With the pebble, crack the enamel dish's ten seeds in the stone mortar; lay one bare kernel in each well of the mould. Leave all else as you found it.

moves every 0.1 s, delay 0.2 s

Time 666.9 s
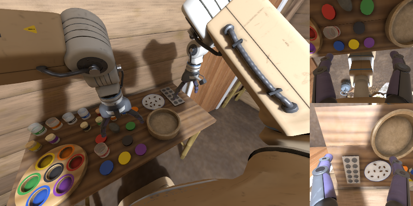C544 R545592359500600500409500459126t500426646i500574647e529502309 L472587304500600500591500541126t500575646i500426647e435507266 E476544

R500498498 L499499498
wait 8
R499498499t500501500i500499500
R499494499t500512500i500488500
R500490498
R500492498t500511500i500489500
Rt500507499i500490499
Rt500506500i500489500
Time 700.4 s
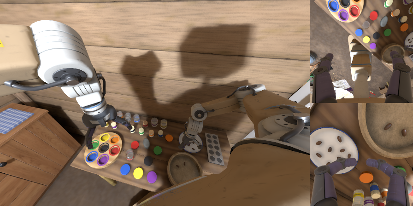C542 R554667330500600500412500452018t500482630i500517631e596564326 L461588301500600500585500553126t500575646i500426647e430508256 E468542

R525511542501521500500
R521512534501516499500
R515511525501511499500
R510509518501507500500
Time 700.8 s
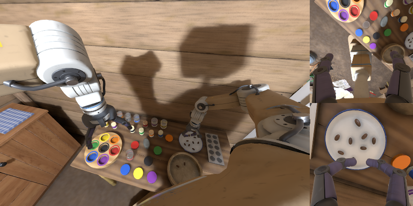C542 R565671350499600499401499486018t500482630i500517631e597563325 L461588300500600500585500553126t500575646i500426647e430508256 E468542

R505504508
hold
hold
hold
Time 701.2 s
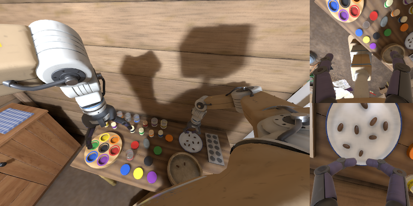C542 R569675357499600500400499494018t500482630i500517631e594566326 L461588300500600500585500553126t500575646i500426647e430508256 E468542

R500512499500502499500
R500524499500504499500
R499523499
R499514498
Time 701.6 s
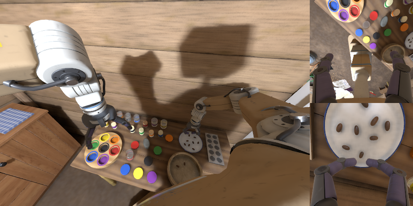C542 R569679357500600500400500496018t500482630i500517631e592567326 L461588300500600500585500553126t500575646i500426647e430508256 E468542

R500506498
hold
hold
Rt500506500i500495500
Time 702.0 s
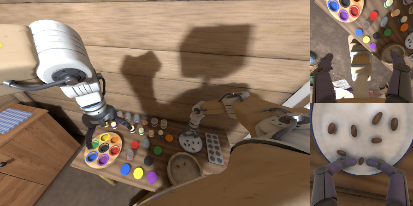C542 R570685357500600500400500498018t500482630i500517631e588573326 L461588300500600500585500553126t500575646i500426647e430508256 E468542

hold
Ri500495500
Rt500503500i500495500
Rt500498500i500499500
Rt500500499i500497498
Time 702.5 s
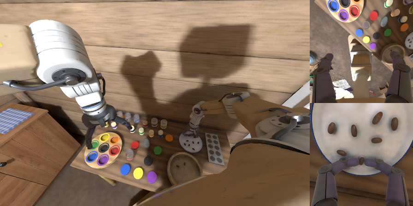C542 R569685357500600500400500498009t500487630i500513631e588573326 L461588300500600500585500553126t500575646i500426647e430508256 E468542

R500499498t500502498i500495497
Rt500504497i500493496
R499498498
R499494498t500505498i500494498
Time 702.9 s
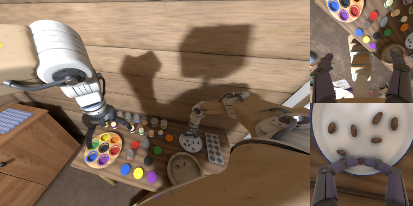C542 R570685357500600500400500498007t500487629i500511630e588573326 L461588300500600500585500553126t500575646i500426647e430508256 E468542

R500490499t500504499
R500484499
R500481498t500505498i500494497
R500487498i500493497
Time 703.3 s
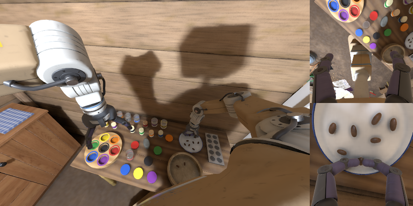C542 R569684357500600500400500498004t500488629i500510630e589571326 L461588300500600500585500553126t500575646i500426647e430508256 E468542

hold
hold
hold
R497490488500499500500
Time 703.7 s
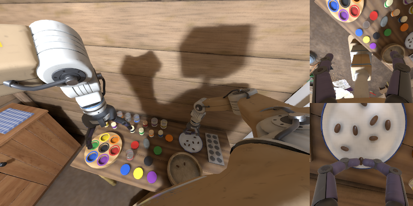C542 R569679357500600500400500498004t500489629i500510630e592568326 L461588300500600500585500553126t500575646i500426647e430508256 E468542

R493483475500497500500
R489480461500495501500
R486479451500494500500
R484482445500492500500
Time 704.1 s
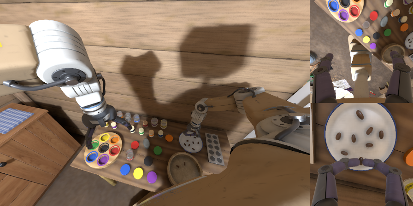C542 R567675350500600500400500495004t500489629i500510630e596566325 L461588300500600500585500553126t500575646i500426647e430508256 E468542

R483486441499490500500e507496497
R484491441499490500500e500502499
R483494439499490500500e495509500
R483498439499490500500
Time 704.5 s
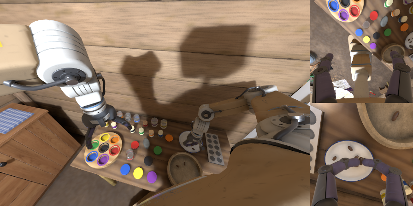C542 R561668326500600501402500482004t500489629i500510630e602562322 L461588301500600500585500553126t500575646i500426647e430508257 E468542

R483502440499490500500
R484507445500491500500
R486512450500493500500
R489516463500495500500
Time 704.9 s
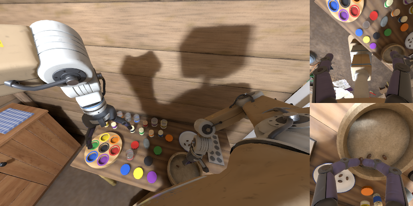C542 R554668301500600500405500468004t500489629i500510630e598569322 L461588301500600500585500553126t500575646i500426647e430508257 E468542

R493519475500497500500
R497517486
R499513495
R499506499
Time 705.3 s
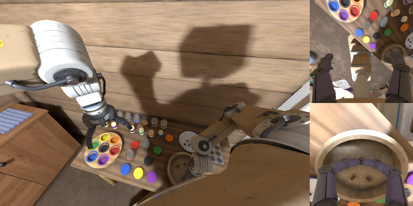C542 R550676286501600500408501461004t500489629i500510630e590582319 L461588301500600500585500553126t500575646i500426647e431508257 E468542

hold
hold
R499499499500500501500t500502499i500496499
Rt500501500i500499500
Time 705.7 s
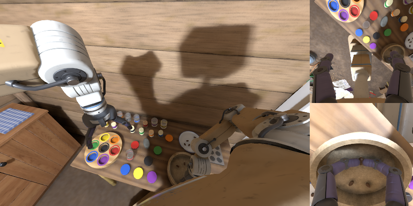C542 R550679286500600500408501461004t500489629i500509630e590584318 L461588301500600500585500553126t500575646i500426647e430508257 E468542

Rt500498500i500502500
R500496500t500496500i500505500
R501487502500499500500t500493501i500507500
R503478507500497500500
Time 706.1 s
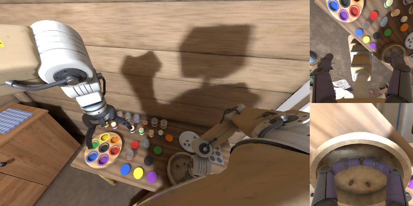C542 R549679286500600500408500461006t500488629i500511630e590583318 L461588301500600500585500553126t500575646i500426647e430508257 E468542

R509475520500492500500t500497500
R516477535500487499500
R521483545500482499500t500501500
R523489548500478500500
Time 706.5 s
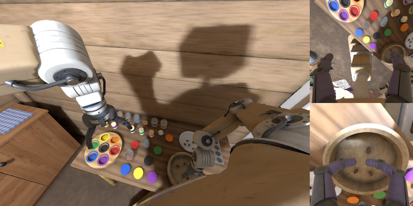C542 R553670293500600500412500453018t500482630i500517630e594577320 L461588301500600500585500553126t500575646i500426647e431508257 E468542

R523494550500476500500
R523497551501475500500
R523500552501474500500
R523503551500474500500e501489503
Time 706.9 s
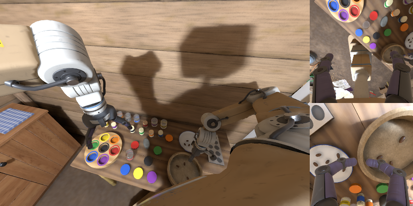C542 R562667315500600500432500427018t500483630i500517630e604563320 L461588301500600500585500553126t500575646i500426647e430508257 E468542

R523506548500476500500
R522508547501478500500
R518510539501483500500
R515510532501487500500
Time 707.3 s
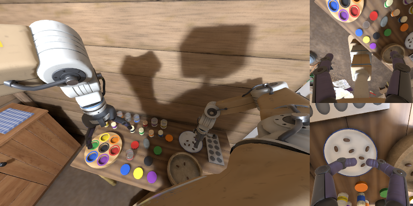C542 R573669337499600499463499407018t500483630i500517630e606558321 L461588301500600500585500553126t500575646i500426647e430508256 E468542

R511509524501491499500
R507508517501495499500
R504504508501497500500
R502500501501499500500
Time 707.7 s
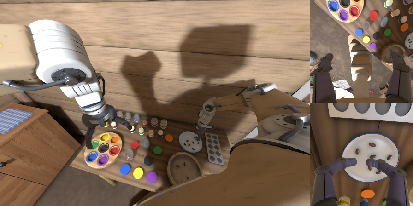C542 R579674351500600499480499402018t500483630i500517630e601561323 L461588300500600500585500553126t500575646i500426647e430508256 E468542

hold
hold
R499509498
R499520497
